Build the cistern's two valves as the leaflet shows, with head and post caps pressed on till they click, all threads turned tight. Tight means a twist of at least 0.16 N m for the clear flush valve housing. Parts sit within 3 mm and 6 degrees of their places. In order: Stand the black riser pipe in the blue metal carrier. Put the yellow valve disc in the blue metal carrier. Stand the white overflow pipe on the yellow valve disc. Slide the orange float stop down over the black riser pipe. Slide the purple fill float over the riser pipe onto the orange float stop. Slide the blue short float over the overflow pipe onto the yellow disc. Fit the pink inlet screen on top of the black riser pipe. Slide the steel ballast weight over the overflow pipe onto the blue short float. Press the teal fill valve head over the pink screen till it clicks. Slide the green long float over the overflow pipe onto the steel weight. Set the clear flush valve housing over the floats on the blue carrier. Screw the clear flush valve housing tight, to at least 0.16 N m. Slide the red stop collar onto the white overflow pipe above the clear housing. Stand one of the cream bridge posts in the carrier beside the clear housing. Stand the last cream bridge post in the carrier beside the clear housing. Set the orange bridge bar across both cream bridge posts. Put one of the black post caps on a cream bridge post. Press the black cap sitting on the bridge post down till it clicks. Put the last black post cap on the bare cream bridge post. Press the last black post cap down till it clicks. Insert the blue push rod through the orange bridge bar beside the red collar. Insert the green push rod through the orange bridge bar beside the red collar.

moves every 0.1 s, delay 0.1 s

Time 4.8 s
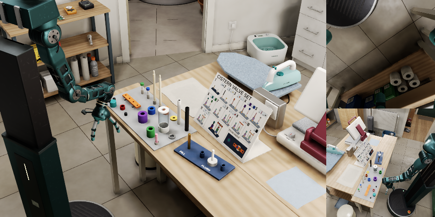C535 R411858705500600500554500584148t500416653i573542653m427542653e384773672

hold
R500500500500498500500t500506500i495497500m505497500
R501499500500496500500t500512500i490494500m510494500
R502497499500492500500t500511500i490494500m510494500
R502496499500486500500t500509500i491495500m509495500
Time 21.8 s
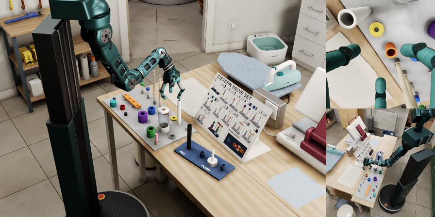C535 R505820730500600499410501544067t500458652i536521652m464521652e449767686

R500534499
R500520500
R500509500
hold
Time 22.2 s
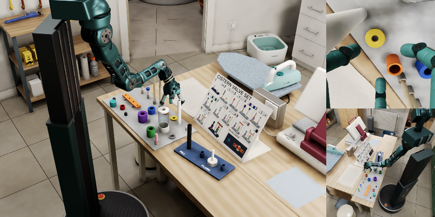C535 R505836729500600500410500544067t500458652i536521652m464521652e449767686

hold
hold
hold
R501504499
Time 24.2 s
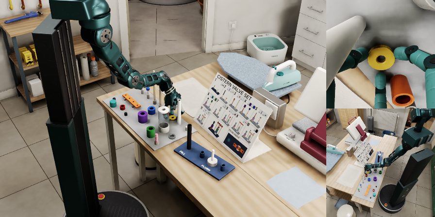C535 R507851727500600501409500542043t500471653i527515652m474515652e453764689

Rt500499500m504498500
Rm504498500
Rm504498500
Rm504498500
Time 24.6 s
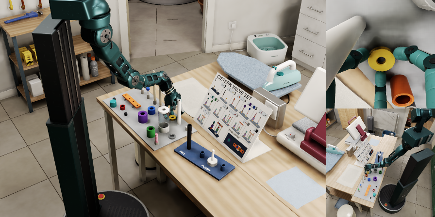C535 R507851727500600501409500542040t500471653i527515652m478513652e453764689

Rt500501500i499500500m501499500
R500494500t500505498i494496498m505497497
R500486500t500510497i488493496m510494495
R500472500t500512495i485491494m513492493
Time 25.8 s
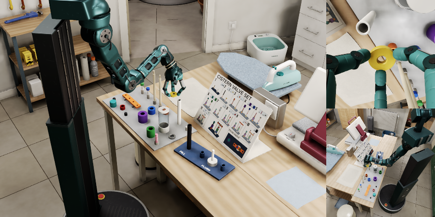C535 R510809724501600501409500542035t500474652i526515652m481511652e450767683

R537496448
R535501447
R533503447
R531506446
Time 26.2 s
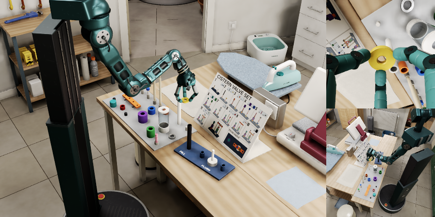C535 R525806702500600501409499542035t500474652i526515652m481511651e456768675

R529508445
R528510444
R526512444
R524514444
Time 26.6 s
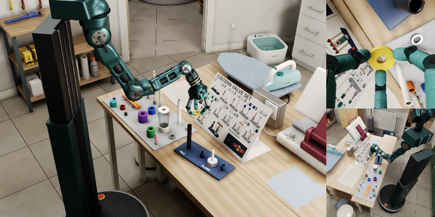C535 R538810678499600501409499542035t500474652i526515652m481511651e461767667

R522516444
R520518444
R518519445
R515519450
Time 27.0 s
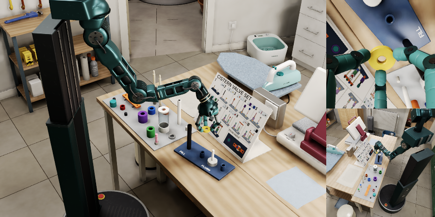C535 R548817653500600501409499542035t500474652i526515652m481511651e466765658

R512518457499500499500
R508515470
R504511485
R502506495
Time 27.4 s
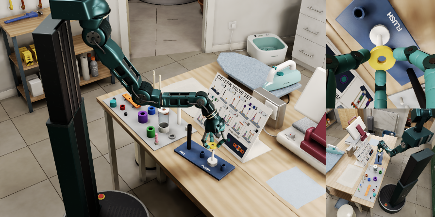C535 R553825634500600501409499542035t500474652i526515652m481511651e472762650

hold
Ri486493494m512494495
hold
hold
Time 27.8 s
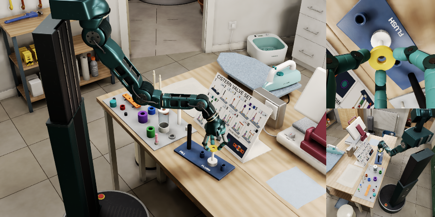C535 R553826632500600500409500542035t500474652i526515652m481511652e472762650

R500501501499500501500
R500501503
R501502503i486493495
R501504503500500501500i486493495
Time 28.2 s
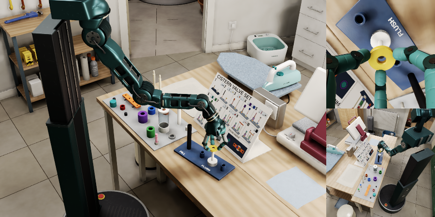C535 R553826633499600499409500542035t500474652i526515652m481511652e473761650

R500507501i486493495
R500510500i486493495
R500518500i485493494
R500526500i485493494
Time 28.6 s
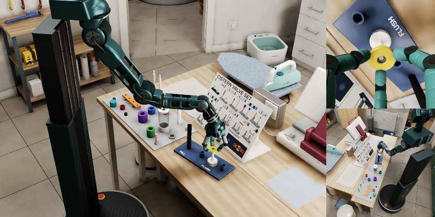C535 R553829633499600499409499542035t500474652i526515652m481511652e474761650

R500529500i485493494
R500528500i485493494
R500521500i485493495
R500512500i485494495
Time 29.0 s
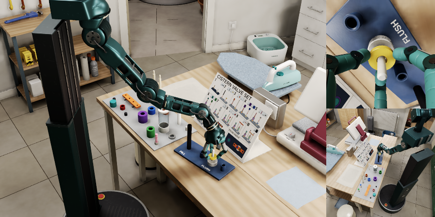C535 R553841633498600499409499542035t500474652i526515652m481511652e478757649

R500506500i485494494
Ri485494494
Ri485494494
Ri485494494
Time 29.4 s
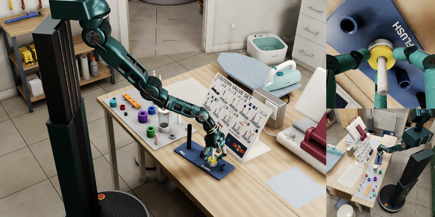C535 R554845633499600499409499542035t500474652i526515652m481511652e481755649

Rt500508498i488495496m509495496
Rt500503499i495498499m504498499
Rt500499500i501500500m499500500
hold
Rt500498500i501501500m498501500
Rt500498500i502501500m498501500
Rt500495500i504502500m495503500
Rm492504500
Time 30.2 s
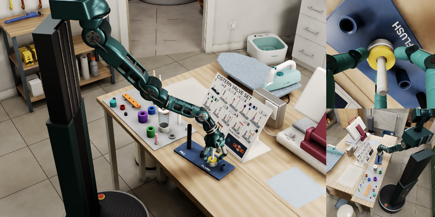C535 R553845633499600499409499542041t500470652i528516652m478512652e481755649

Ri502501500
Ri499500500
R500499500
R500494501
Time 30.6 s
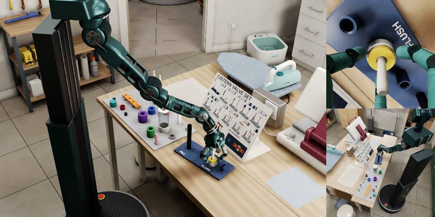C535 R553845633499600499409499542051t500467652i530517652m471516652e481755649

R500488504500499500500t500501500i498499500m501499500
R501482515500498500500t500504500i496498500m504498500
R501477529500497500500
R500473541500497500500t500504500i496498500m504498500
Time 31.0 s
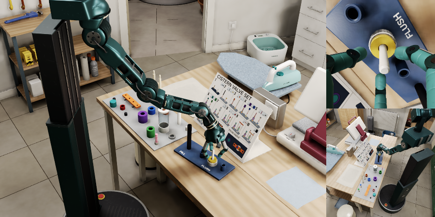C535 R554839638499600499409499541046t500469652i528516652m473516652e477758651

R498471549500496500500t500504500i496498500m504498500
R496471552500495500500t500504500i496498500m504498500
R493471553500495500500t500501500i498499500m502499500
R488473552501495500500t500504499i494496498m506496498
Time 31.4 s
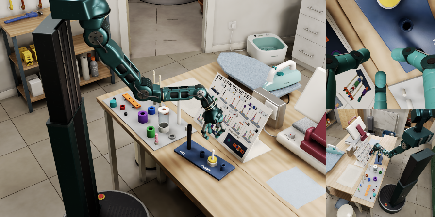C535 R553826659500600499406500534036t500474652i523513652m477513652e471762659

R484475552501495501500t500500501i499500500m501500500
R480477551500494501500t500504499i495497498m505497498
R475478550500494500500t500500501i501501501m498501501
R470481549501494500500
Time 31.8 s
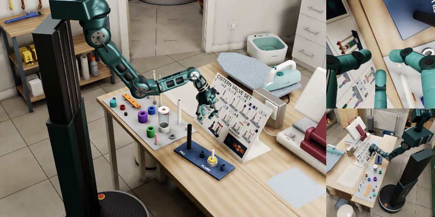C535 R545815682500600499404500526029t500476652i520511651m481511651e466764668

R466484547501495500500
R461487544501495501500
R459489541501495501500
R461492534500495500500
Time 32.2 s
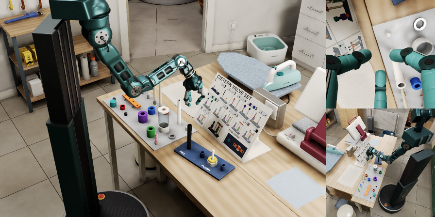C535 R529808703500600500402500518032t500475653i521512652m479512652e458767674

R465496527500496500500
R476500518501497501500
R487504510
R495504504
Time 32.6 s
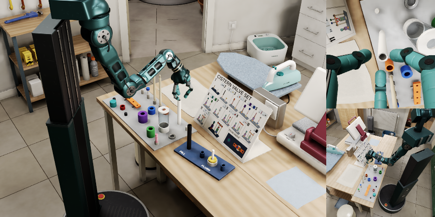C535 R516807713501600500401501513032t500475653i521512652m479512652e450770676

hold
hold
hold
R500506500t500502500i499499500m501499500
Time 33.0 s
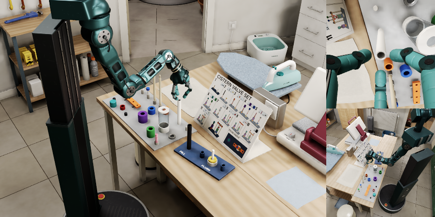C535 R516808714500600500401500513032t500475653i521512652m479512652e449770676

R500514500499499500500t500503499i497498499m503498499
R500525500t500508497i491495497m508495497
R500535500t500501500i499500500m501500500
R499538500t500498501
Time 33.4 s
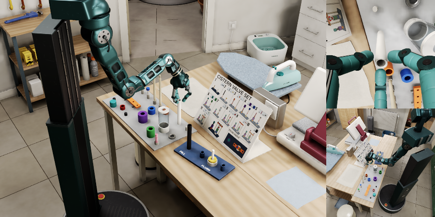C535 R516816714500600499401500512022t500481651i517510651m483510651e449770675

R500533500t500499502i501501502m499501502
R500524500t500504500i498499501m502499501
R500515500t500505500i496498501
R500507500t500506500i495497500m504498500
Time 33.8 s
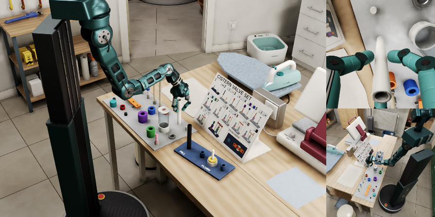C535 R516829714500600499401500512023t500481652i517510653m482510652e448771674

Rt500505500i495497500m504498500
Rt500505500i495497499m504498500
Rt500503499i496498498m503498499
R499499500t500507496i490494494m509495495
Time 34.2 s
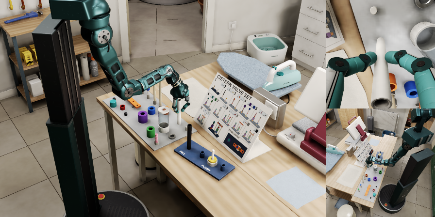C535 R516830714500600500401500512016t500485653i514508654m485509653e447771674

R500494500t500512493i484491490m515491490
R500487499t500513493i483490490m517490490
R502476496501501500500
R505467490500503500500m515491491
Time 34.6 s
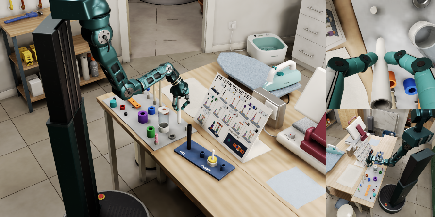C535 R516826714500600500401500512014t500486652i513508652m486508652e447771674

R512467474500507500500
R520473459500511500500
R523478450500513501500
R524479449500514501500
